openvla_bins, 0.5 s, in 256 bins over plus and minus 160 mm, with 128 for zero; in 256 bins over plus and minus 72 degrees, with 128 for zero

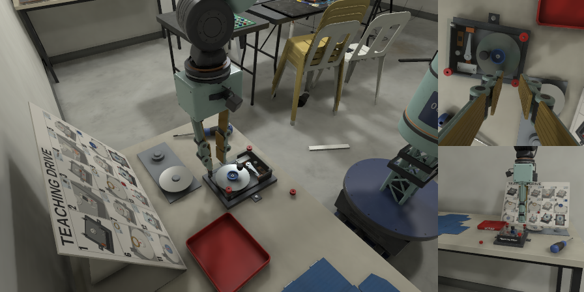R -13 29 678, 4 73 68, -82 41 -40, 31. Base. Camera 1360, -3 -73 -68

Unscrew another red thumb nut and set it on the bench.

119 129 132 128 133 133 45 128 128 128
